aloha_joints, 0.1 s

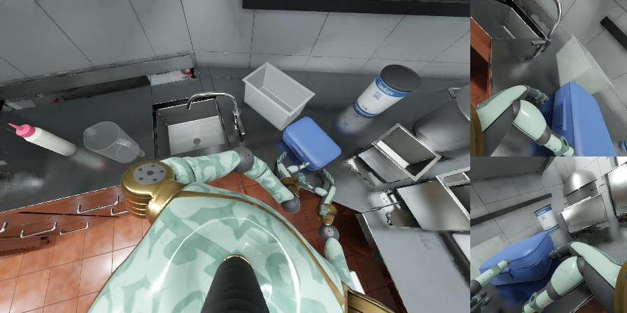R joints 166 143 -23 101 -84 9 12, 402 -150 881, 52 80 -31, 84 -55 0, 81, tips 13 -10 103, 18 86 105, 4 89 106. L joints 58 -17 62 69 10 101 53, 421 -55 903, 94 -30 -19, -18 -86 48, 81, tips 14 10 103, 17 -87 105, 3 -89 105. Torso joints 756. Camera 104 27 1472, 33 20 -92, 52 -86 0
[1.004, -0.300, 1.080, 1.206, 0.181, 1.771, 0.922, 1.00, 0.014, 0.010, 0.103, 0.017, -0.087, 0.105, 0.003, -0.089, 0.105, 2.892, 2.498, -0.406, 1.767, -1.469, 0.151, 0.216, 1.00, 0.013, -0.010, 0.103, 0.018, 0.086, 0.105, 0.004, 0.089, 0.106, 0.756]

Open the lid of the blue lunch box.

[1.004, -0.294, 1.092, 1.218, 0.175, 1.763, 0.946, 1.00, 0.013, 0.010, 0.103, 0.018, -0.088, 0.104, 0.003, -0.089, 0.105, 2.901, 2.490, -0.423, 1.771, -1.416, 0.164, 0.170, 1.00, 0.013, -0.010, 0.103, 0.018, 0.088, 0.105, 0.003, 0.089, 0.106, 0.756]
